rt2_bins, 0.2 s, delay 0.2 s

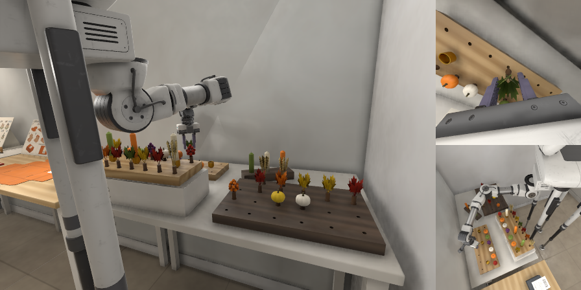R 694 404 116, 0 0 -100, 94 -35 0, 39. Base. Camera 49 -531 382, 65 72 -23, 73 -68 -5

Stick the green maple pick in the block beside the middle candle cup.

0 127 128 125 128 128 128 180 128 128 128
